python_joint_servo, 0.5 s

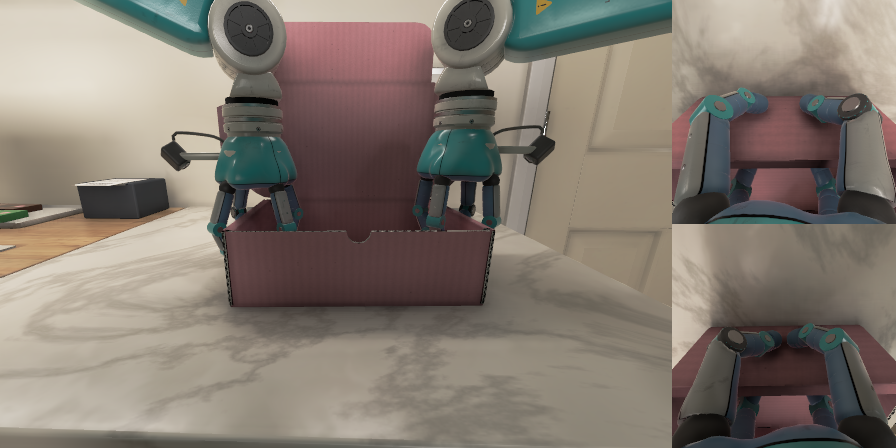R joints 94 37 -80 84 -82 84 105, 501 -91 37, -1 0 -100, -77 63 1, 11, tips 0 -12 121, 13 0 121, 0 12 121, -12 0 121. L joints 107 44 -101 96 -72 69 117, 475 128 30, 1 0 -100, 62 78 0, 38, tips 0 27 122, 27 0 122, 0 -24 121, -24 0 121. Torso joints 375. Base. Head 6 15. Camera 170 10 145, 96 10 -26, 10 -99 0
right.servo_j([1.646, 0.639, -1.404, 1.460, -1.433, 1.475, 1.828])
right.gripper.move(0.011)
right.move_thumb(0.000, -0.012, 0.121)
right.move_index(0.013, 0.000, 0.121)
right.move_middle(0.000, 0.012, 0.121)
right.move_ring(-0.012, 0.000, 0.121)
left.servo_j([1.862, 0.775, -1.762, 1.669, -1.249, 1.196, 2.050])
left.gripper.move(0.038)
left.move_thumb(0.000, 0.027, 0.122)
left.move_index(0.027, 0.000, 0.122)
left.move_middle(0.000, -0.024, 0.121)
left.move_ring(-0.024, 0.000, 0.121)
torso.move(0.375)
base.move(0.000, 0.000, 0.000)
head.move(0.103, 0.261)

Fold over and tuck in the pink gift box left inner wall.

right.servo_j([1.643, 0.636, -1.407, 1.458, -1.435, 1.472, 1.829])
right.gripper.move(0.000)
right.move_thumb(0.001, 0.001, 0.113)
right.move_index(-0.009, -0.002, 0.107)
right.move_middle(0.005, -0.004, 0.111)
right.move_ring(0.006, -0.002, 0.110)
left.servo_j([1.852, 0.814, -1.751, 1.694, -1.248, 1.171, 2.037])
left.gripper.move(0.018)
left.move_thumb(0.000, 0.014, 0.117)
left.move_index(0.007, 0.002, 0.113)
left.move_middle(0.001, -0.008, 0.114)
left.move_ring(-0.008, 0.002, 0.114)
